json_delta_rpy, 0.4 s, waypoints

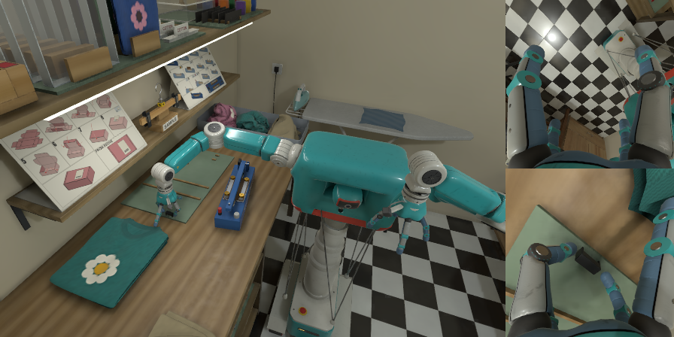R 285 -709 851, 1 -1 -100, -7 -100 1, 46, tips 0 -30 123, 93 0 112, 0 30 123, -93 0 111. L 398 131 1164, 1 0 -100, 0 -100 0, 126, tips 0 73 123, 73 0 123, 0 -73 123, -73 0 123. Base. Camera 1075 -102 1773, -78 -23 -58, -31 95 4

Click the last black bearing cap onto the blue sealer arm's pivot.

{"right": {"position": {"x": -3.3, "y": -0.2, "z": -6.9}, "rotation": {"roll": 0.4, "pitch": 0.6, "yaw": 0.0}, "thumb": {"thumb_x": 0.0, "thumb_y": 0.3, "thumb_z": 0.0}, "index": {"index_x": 7.1, "index_y": 0.0, "index_z": -6.8}, "middle": {"middle_x": 0.0, "middle_y": -0.1, "middle_z": 0.1}, "ring": {"ring_x": -3.1, "ring_y": 0.0, "ring_z": -3.0}}, "left": {"position": {"x": 0.3, "y": -0.2, "z": -0.1}}}
